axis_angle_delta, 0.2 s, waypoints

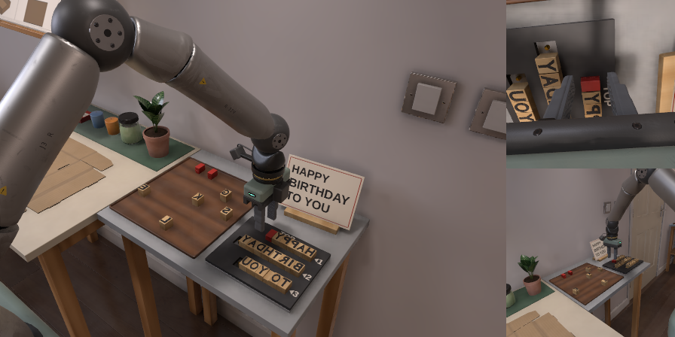R 580 -127 60, 0 0 -100, 100 0 0, 38. Base. Camera 15 -483 645, 68 48 -56, 58 -81 2

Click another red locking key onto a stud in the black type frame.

position: 0.9 4.6 0.7; rotation: -0.49 0.72 -0.49 0.1
base: 0.0 0.0 0.0
